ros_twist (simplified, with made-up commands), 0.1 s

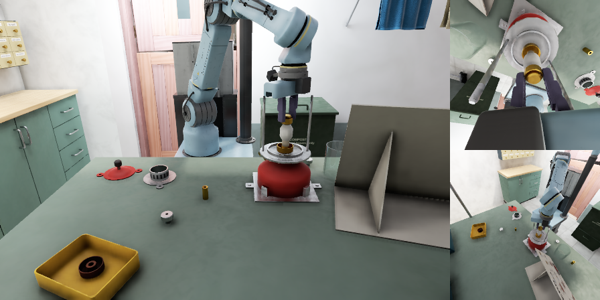R 471 296 202, 1 1 -100, 64 -77 0, 27. Base. Camera 1184 180 405, -92 -7 -39, -6 100 -3

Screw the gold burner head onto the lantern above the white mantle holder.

twist: {linear: {x: 0.026, y: 0.009, z: 0.000}, angular: {x: 0.01, y: 0.04, z: -2.04}}
gripper: {position: 0.017}
cmd_vel: {linear: {x: 0.000, y: 0.000}, angular: {z: 0.00}}
